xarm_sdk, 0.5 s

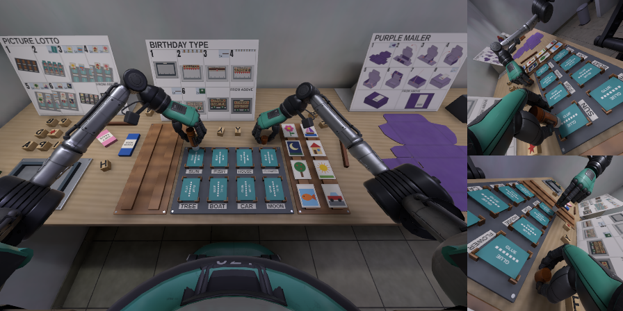R 537 -121 17, 0 0 -100, -1 100 0, 20, tips 15 28 124, 24 63 125, 6 62 125, -10 43 56, -22 42 51. L 478 141 87, 0 -1 -100, 0 100 -1, 18, tips 15 -31 124, 24 -66 125, 6 -64 125, -10 -43 55, -22 -42 50. Base. Head 0 48. Camera 127 0 493, 57 0 -82, 0 -100 0
right.set_servo_cartesian([537.4, -121.3, 16.7, 179.8, -0.1, -179.6])
right.set_gripper_position(175)
right.move_thumb(14.6, 27.9, 123.9)
right.move_index(24.4, 62.9, 125.3)
right.move_middle(6.0, 62.4, 125.4)
right.move_ring(-10.0, 42.9, 56.0)
right.move_little(-21.8, 41.5, 51.1)
left.set_servo_cartesian([478.4, 141.3, 87.0, -179.7, -0.1, 180.0])
left.set_gripper_position(163)
left.move_thumb(15.3, -31.4, 124.0)
left.move_index(23.8, -66.0, 125.3)
left.move_middle(6.1, -63.6, 125.3)
left.move_ring(-9.9, -43.2, 55.5)
left.move_little(-21.8, -42.0, 50.4)
base.move(0.0, 0.0, 0.0)
head.move(0.1, 48.4)

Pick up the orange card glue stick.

right.set_servo_cartesian([537.5, -121.2, 17.2, 179.8, -0.1, -179.6])
right.set_gripper_position(241)
right.move_thumb(14.5, 24.5, 124.2)
right.move_index(24.5, 67.4, 125.7)
right.move_middle(6.0, 66.9, 125.6)
right.move_ring(-10.2, 43.2, 55.8)
right.move_little(-21.1, 40.7, 51.8)
left.set_servo_cartesian([478.7, 141.3, 87.1, -179.7, -0.1, 180.0])
left.set_gripper_position(34)
left.move_thumb(16.2, -56.4, 114.0)
left.move_index(21.8, -51.0, 120.3)
left.move_middle(5.6, -50.4, 119.4)
left.move_ring(-10.3, -42.8, 55.7)
left.move_little(-21.3, -41.7, 51.0)
base.move(-0.1, 0.1, 0.0)
